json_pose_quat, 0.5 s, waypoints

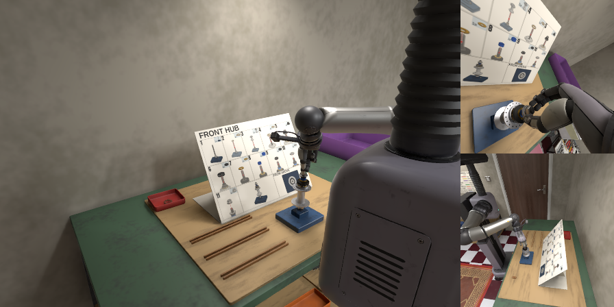R 393 -359 184, -1 1 -100, 40 -92 -1, 16, tips 13 25 104, 20 52 105, 5 54 105, -8 36 47. Base. Camera -14 341 549, 67 -65 -37, -70 -72 -1
{"arm": {"position": [0.393, -0.359, 0.184], "rotation": [0.006, -0.979, -0.204, 0.004], "gripper": 0.016, "thumb": [0.013, 0.025, 0.104], "index": [0.020, 0.052, 0.105], "middle": [0.005, 0.054, 0.105], "ring": [-0.008, 0.036, 0.047]}, "base": [0.000, 0.000, 0.000]}

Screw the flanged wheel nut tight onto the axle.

{"arm": {"position": [0.394, -0.359, 0.184], "rotation": [0.000, -0.707, -0.707, 0.002], "gripper": 0.025, "thumb": [0.013, 0.021, 0.104], "index": [0.020, 0.058, 0.105], "middle": [0.005, 0.058, 0.105], "ring": [-0.008, 0.034, 0.055]}}
